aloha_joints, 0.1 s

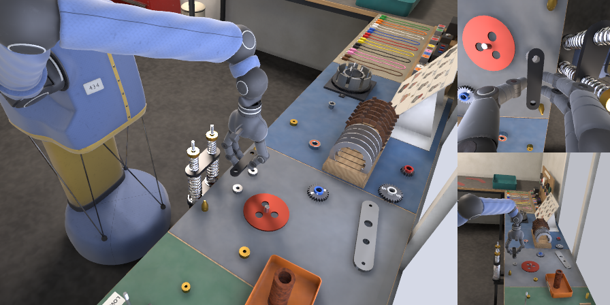R joints 131 17 -122 100 -65 35 -9, 759 -26 89, 0 0 -100, -100 3 0, 23, tips 0 -22 176, 15 23 178, -15 23 178. Torso joints 458. Base. Camera 1089 -664 782, -38 63 -68, 84 54 3
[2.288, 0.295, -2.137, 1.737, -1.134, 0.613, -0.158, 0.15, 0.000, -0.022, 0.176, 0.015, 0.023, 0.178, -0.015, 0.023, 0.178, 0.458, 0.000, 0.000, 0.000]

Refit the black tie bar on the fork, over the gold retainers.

[2.344, 0.311, -2.120, 1.756, -1.165, 0.663, -0.164, 0.05, 0.000, -0.011, 0.172, 0.015, 0.015, 0.176, -0.015, 0.014, 0.175, 0.459, 0.000, 0.000, 0.000]
